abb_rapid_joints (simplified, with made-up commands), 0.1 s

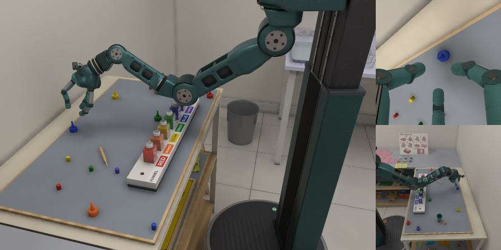R joints 13 47 76 28 -63 157, 735 -64 107, 40 14 -90, -88 -20 -43, 44, tips 0 -31 152, 26 15 152, -26 15 153. Torso joints 550. Base. Camera 350 1000 706, 0 -84 -54, -100 1 -1
MoveAbsJ [12.5,46.6,76.0,28.1,-63.0,157.0], v10, fine, tool0;
g_MoveTo 44.2;
Set_thumb [0.0,-30.6,152.4];
Set_index [26.1,15.1,152.5];
Set_middle [-26.3,15.2,152.6];
Set_torso [549.5];
Set_base [0.0,0.0,0.0];

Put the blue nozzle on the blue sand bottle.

MoveAbsJ [11.0,46.6,69.6,25.4,-55.4,155.0], v300, fine, tool0;
g_MoveTo 44.4;
Set_thumb [0.0,-31.0,153.0];
Set_index [26.1,15.7,152.5];
Set_middle [-26.5,15.5,152.7];
Set_base [-0.2,0.0,0.0];
